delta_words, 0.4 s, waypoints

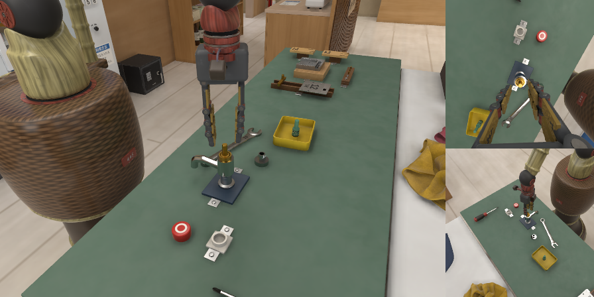R -7 332 528, 0 100 0, -100 0 5, 40. Camera 1302, -2 58 82, 100 4 0

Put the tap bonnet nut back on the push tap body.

R right 61 up 5 away 57 tipaway 0 open 14
